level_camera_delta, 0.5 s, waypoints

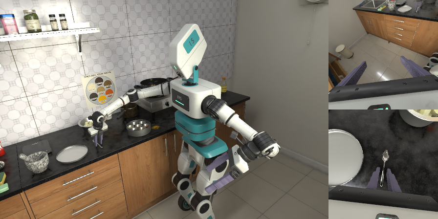R -540 832 1371, -24 94 25, 72 0 69, 26. L 145 617 700, -73 68 9, 20 8 98, 128. Base. Camera 849, -2 40 92, 100 6 0

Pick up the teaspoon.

R499505500500500500474 L500500500
